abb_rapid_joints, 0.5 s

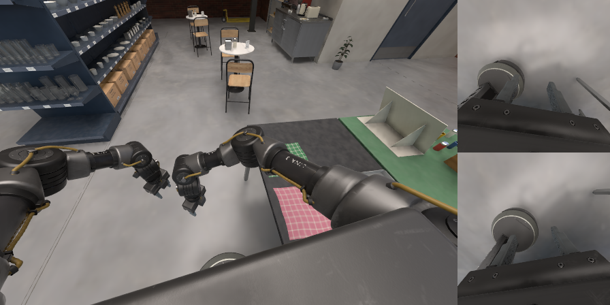R joints 69 -11 -110 73 -69 -16 122, 418 57 77, 0 0 -100, 80 -60 0, 70. L joints 77 21 -117 77 -56 -5 20, 539 214 76, 0 -1 -100, 80 -61 0, 57. Torso joints 905. Base. Head -14 50. Camera 128 -16 795, 62 -16 -77, -25 -97 0
T_ROB_R: MoveAbsJ [68.9,-10.8,-109.6,73.1,-69.4,-15.5,121.9], vmax, fine, tool0;
T_ROB_R: g_MoveTo 69.7;
T_ROB_L: MoveAbsJ [77.0,20.9,-117.3,76.8,-56.1,-4.8,20.0], vmax, fine, tool0;
T_ROB_L: g_MoveTo 57.2;
Set_torso [904.7];
Set_base [0.0,0.0,0.0];
Set_head [-14.3,50.4];

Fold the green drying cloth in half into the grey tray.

T_ROB_R: MoveAbsJ [68.9,-10.5,-109.6,72.8,-69.1,-15.3,121.3], vmax, fine, tool0;
T_ROB_L: MoveAbsJ [76.9,20.2,-117.3,75.5,-56.2,-4.3,19.8], vmax, fine, tool0;
Set_base [16.8,-0.2,-2.1];
Set_head [-14.3,50.5];
